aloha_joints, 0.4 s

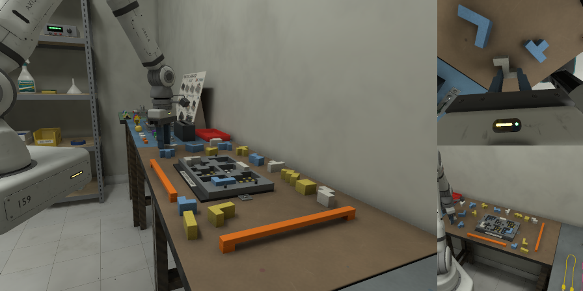R joints -56 28 119 -1 32 70, 313 379 28, 1 0 -100, -23 -97 -1, 30. Torso joints 437. Camera 583 -454 221, -9 97 -22, 99 10 2
[-0.985, 0.490, 2.078, -0.010, 0.566, 1.224, 0.27, 0.437]

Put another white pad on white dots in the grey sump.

[-0.948, 0.422, 2.069, -0.007, 0.644, 1.149, 0.24, 0.437]
